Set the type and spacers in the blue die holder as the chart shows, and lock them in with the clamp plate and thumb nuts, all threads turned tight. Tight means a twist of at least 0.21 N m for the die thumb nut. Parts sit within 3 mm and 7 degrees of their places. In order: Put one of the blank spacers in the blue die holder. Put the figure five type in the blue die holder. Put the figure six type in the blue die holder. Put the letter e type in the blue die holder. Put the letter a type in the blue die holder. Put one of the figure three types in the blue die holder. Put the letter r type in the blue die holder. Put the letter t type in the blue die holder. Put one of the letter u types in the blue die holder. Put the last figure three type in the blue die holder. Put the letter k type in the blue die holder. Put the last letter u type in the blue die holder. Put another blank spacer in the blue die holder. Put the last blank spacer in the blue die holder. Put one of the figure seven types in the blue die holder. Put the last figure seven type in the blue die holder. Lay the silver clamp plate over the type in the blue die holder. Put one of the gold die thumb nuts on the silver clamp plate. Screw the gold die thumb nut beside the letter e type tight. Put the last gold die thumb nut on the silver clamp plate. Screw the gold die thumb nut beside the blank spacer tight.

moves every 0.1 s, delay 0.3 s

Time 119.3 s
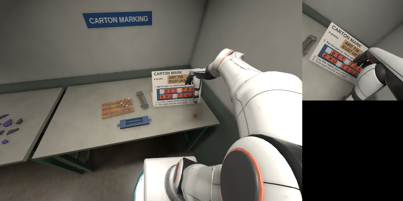C548 R562615377500600500495500600137t521485675i530648677m506649678r482650673l460647646e531533249

hold
Ri499500500m500498500
Ri497500500m500473498r500485502l500497502
Ri494500500m501437479r501441491l502469509
Ri493500499m502422446r502416458l509424494
Rm503443439r503428424l511413455
Rm502476456r501466433l506444432
Rr501494464l502483451
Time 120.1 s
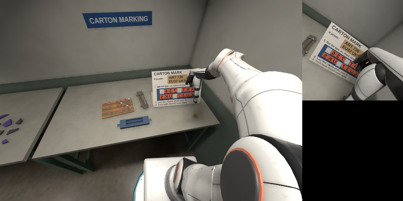C548 R562615377500600500495500600111t521484675i524647677m507586656r483590662l463611655e531533249

R500500500m500498491l501501481
Ri499501500m500500493r501501497l501501494
R494499502499499500500t500506501i499496500l501501494
R484498505499497500500t500511501i500490500
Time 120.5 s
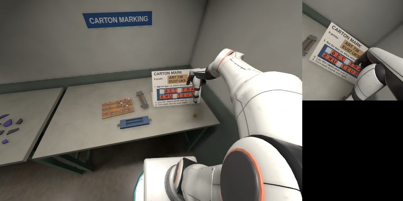C547 R562615377500600500495500600097t521484675i522643678m509562611r485557595l469554590e531533249

R470498510498496500500t500513501i500488500
R456499514497495500500t500513500i500489500
R446500517497494500500t500513500i500488500
R441500519498495500500t500513500i500488500
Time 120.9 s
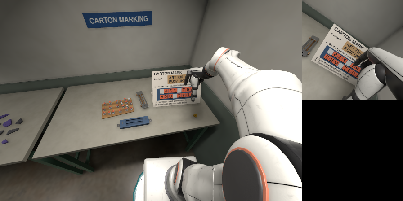C547 R557614378500600499492501600085t522493676i521635678m509562606r486557594l470555585e532533249

R437501520498495500500t500513500i500489500
R439502519498495500500t500512500i500488500
R438503520499495501500t500511500i500488500
R437504520499495501500t500510500i500488500
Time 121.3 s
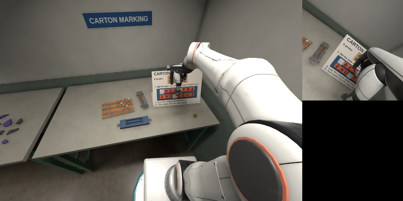C548 R533614386502600494485507599062t522509677i521620678m509562606r486557593l470555585e536532254

R438506520499495501500t500510500i500489500
R438507520499495501500t500509500i500495500
R439507519498495501500t500504500i500499500
R440508519498495501500t500506499i500490498m500500498r500500499l500501499
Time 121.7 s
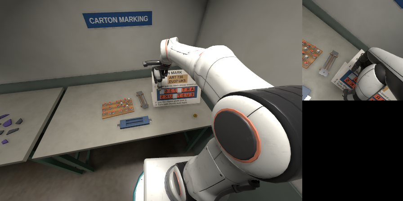C548 R505616394504599490477511597041t522522677i522606678m509562605r486557593l470555585e536532267

R439511520499495501500t500501500i500497500m500500501r500500501l500501500
R439513520499495501500t500503500i500497500m500500501r500500501
R441516519499495501500t501514498i501488498m500500498r500500498l501500498
R443520519499495501500t500501500i500501500m500501500r500499500l501500500
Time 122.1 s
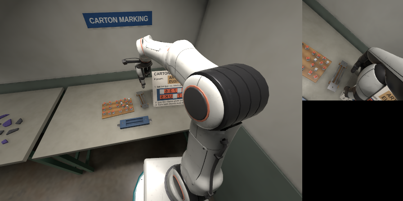C548 R478620402506599486470515594029t521530676i522598677m509562604r486557593l470555584e529534284

R448525517499495501500t499499500i499503500m500500501
R457530514499495501500t499494501r500500501
R472529509499496501500
R486525505
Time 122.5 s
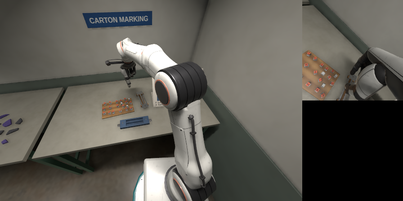C548 R449630411508598483462519591024t522535676i522597678m509562605r486557593l470556584e513546305

R496514502501499502500
R501505500
hold
R502499500
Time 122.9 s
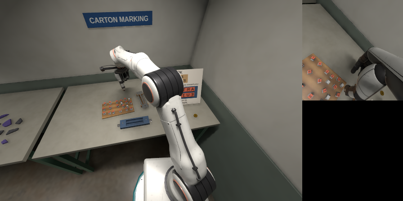C548 R441641413509598481459521589027t521533676i521600678m509562606r486557594l470556584e508552311

hold
R501499499500500500500 B500502500
B500508500
B501515500
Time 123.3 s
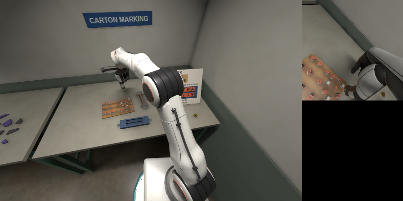C548 R441641413508598482458520589027t521533676i521600678m509562606r486557594l470556584e508552311

B501523500
B501531500
B501538500
B502544501
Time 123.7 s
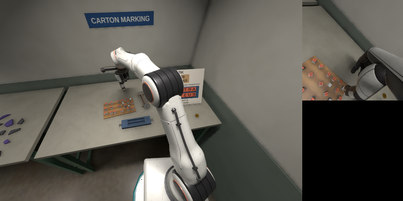C548 R440641413508598482458520589027t521533676i521600678m509562606r486557594l470556584e509552311

B502550501
B502554500
B502560500
B502563501
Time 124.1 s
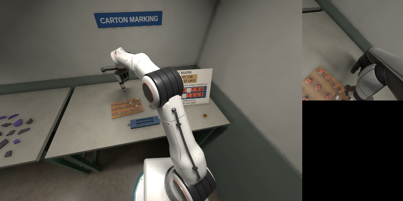C548 R440641413508598482458520589027t521533676i521600678m509562606r486557594l470556584e511552311

B502567501
B502569500
B502570500
B503571501
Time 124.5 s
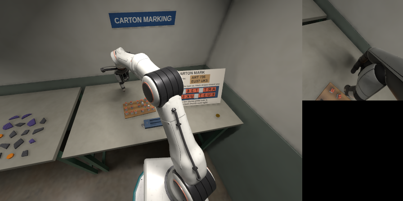C548 R440641413508598482458520589027t521533676i521600678m509562606r486557594l470556584e511552311

B503569501
B502569501
B502568500
B502564500
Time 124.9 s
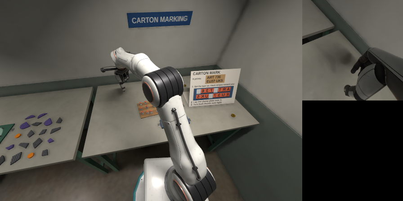C548 R441641413509598482458520589027t521533676i521600678m509562606r486557594l470556584e512552311

R503499500 B502560501
B502556501
B502550500
B502545500
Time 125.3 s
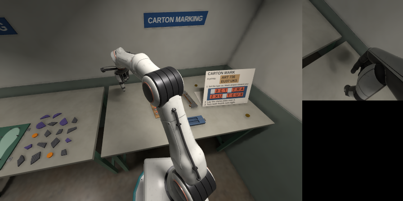C548 R441641413508598482458520589027t521533676i521600678m509562606r486557594l470556584e511552311

B502539501
B501532501
B501525500
B500517500
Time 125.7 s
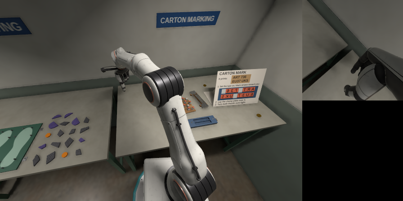C548 R441641413509598482458520589027t521533676i521600678m509562606r486557594l470556584e511552311

B500509500
hold
hold
R510493499501502500500
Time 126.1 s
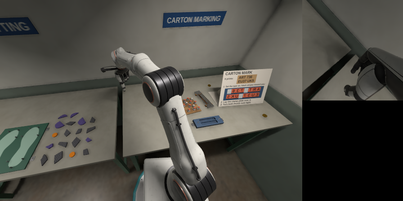C548 R441641413509598482458520589027t521533676i521600678m509562606r486557594l470556584e509552311

R520488498502503501500
R535487499502504501500
R549490499502505501500
R559492499502506501500
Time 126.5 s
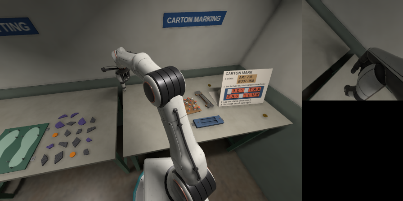C548 R444640413508598483460519590027t521533676i521600678m509562606r486557594l470556584e509551310

R562494498502506501500
R563497499502505500500
R564498499502505500500
R563499499502504500500
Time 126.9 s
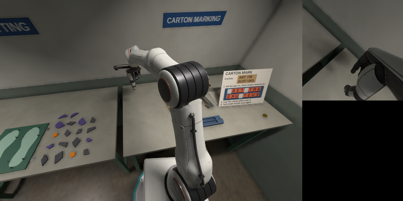C548 R465636414505599486467515593027t521533676i521600678m509562606r486557594l470556584e519543303

R564501499502504500500
R565502499502505500500
R563503499502505500500
R563505499502504499500
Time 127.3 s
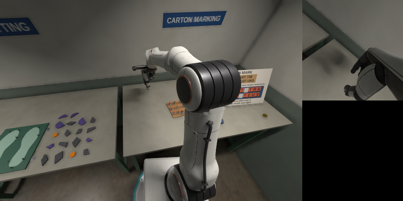C548 R493636414502599489473511596027t521533676i521600678m509562606r486557594l470556584e529538295

R563506499502505499500
R564507498502505499500
R562508498502504500500
R563511499502504500500
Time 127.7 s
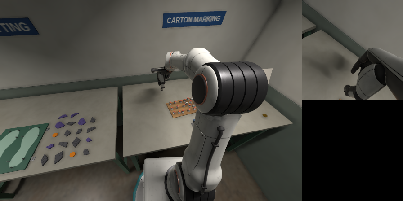C548 R521638415501600492480508598027t521533676i521600678m509562606r486557594l470556584e536536291

R561513499502505499500
R560515499502505499500
R561518499502505499500
R559522499502505499500
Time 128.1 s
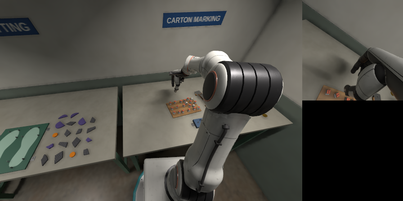C548 R548642415499600495487504599027t521533676i521600678m509562606r486557594l470556584e541536291

R554525499503505499500
R548529499503504499500
R539531499502504499500
R525527499502503499500
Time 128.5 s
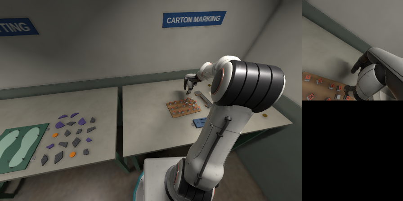C548 R574651415499600498494502600027t521533676i521600678m509562606r486557594l470556584e549539296

R511519499
R503510499501501499500
hold
hold
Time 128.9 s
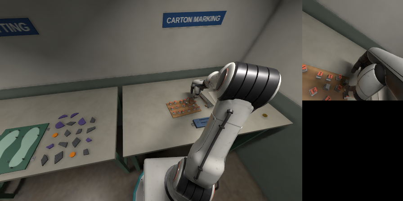C548 R589664415499600501499499600027t521533676i521600678m509562606r486557594l470556584e557544302

hold
hold
hold
R499498499
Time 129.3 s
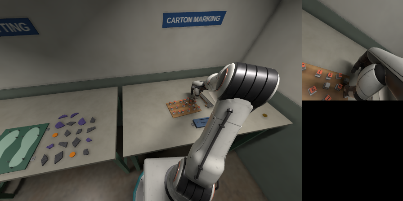C548 R589666415499600501500499600027t521533676i521600678m509562606r486557594l470556584e558544304

R498498499
hold
hold
hold
R501500502t500505500i500496500
